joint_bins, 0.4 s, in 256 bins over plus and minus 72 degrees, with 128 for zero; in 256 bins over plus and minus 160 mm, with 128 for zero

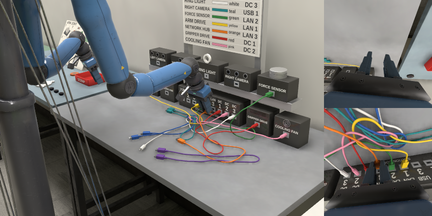R joints -2 9 85 -1 -69 2, 590 -201 55, 43 0 -90, 0 100 0, 15. L joints 29 -13 121 13 -93 -39, 391 328 116, 34 -8 -94, 23 97 0, 34. Torso joints 777. Base. Camera -462 -1209 654, 58 72 -38, 76 -64 -5

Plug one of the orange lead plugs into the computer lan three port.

128 132 122 128 129 128 0 128 128 128 128 128 128 93 128 128 128 128
